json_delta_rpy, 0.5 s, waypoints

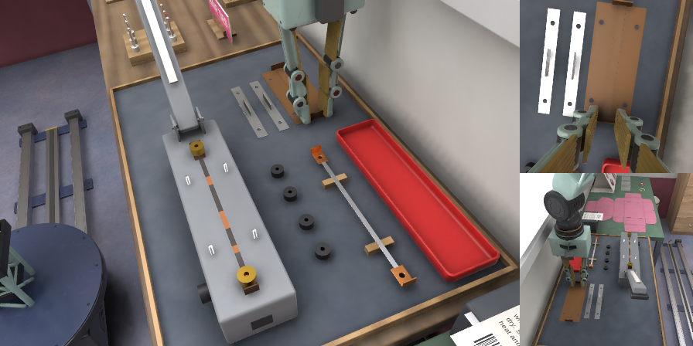R 790 -273 817, 0 0 -100, 100 1 0, 27. Camera 562 -781 1245, 16 67 -72, 94 -34 -11

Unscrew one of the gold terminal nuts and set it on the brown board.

{"arm": {"position": {"x": -0.1, "y": 0.0, "z": 6.0}, "grip": 0.24}}
